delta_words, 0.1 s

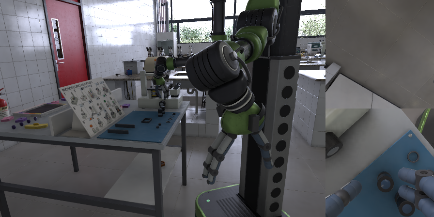R -12 322 1457, 20 97 14, 63 -2 -78, 43, tips 0 -30 146, 12 30 146, -12 30 146. L 158 263 429, 0 100 0, 97 0 26, 126, tips 0 75 145, 12 -74 147, -12 -74 147. Base. Camera 438, -1 27 96, 100 4 0

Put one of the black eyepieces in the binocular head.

R left 8 down 22 near 16 tipaway 1 ccw 5 tipright 1 open 3t500498500i500502500m500501500 L right 0 tipaway 0 B500500500
